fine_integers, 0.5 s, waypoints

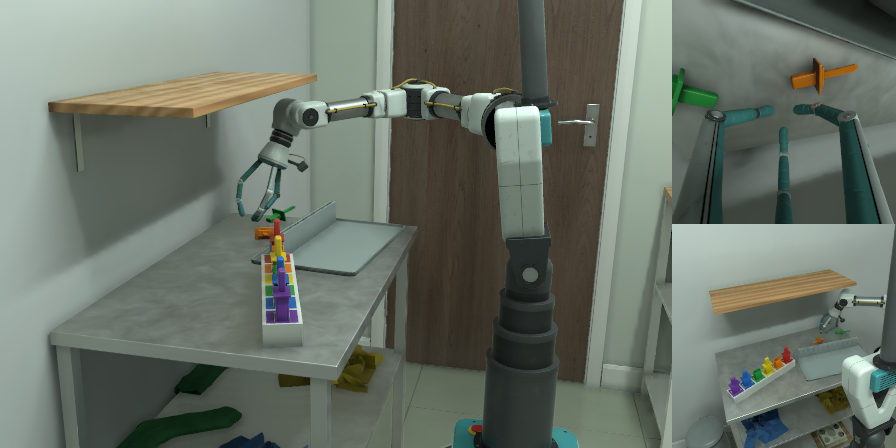R 714 -219 44, 29 33 -90, 38 82 42, 34, tips 0 -23 199, 21 11 200, -21 12 200. Base. Camera 93 1641 567, 20 -94 -27, -98 -21 1
71398,-21925,4429,6603,27908,5819,3427,0,-2318,19917,2058,1149,19968,-2086,1157,19970,0,0,0

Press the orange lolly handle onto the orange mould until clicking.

68659,-20340,5322,12695,29804,11246,3397,0,-2336,19921,2080,1167,19975,-2077,1160,19976,-11,-21,-1
